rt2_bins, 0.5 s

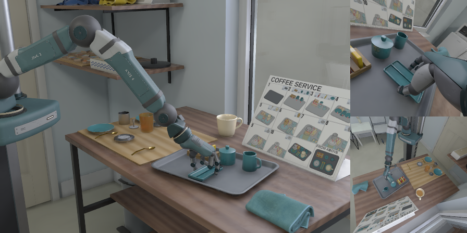R 698 200 20, 1 25 -97, 100 -6 -1, 38, tips 15 11 124, 15 83 125, 6 45 63. Base. Camera 1082 -980 586, -37 88 -29, 93 38 -2

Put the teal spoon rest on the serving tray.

0 128 128 128 128 128 128 134 127 113 129 127 143 129 128 128 129 128 128 128
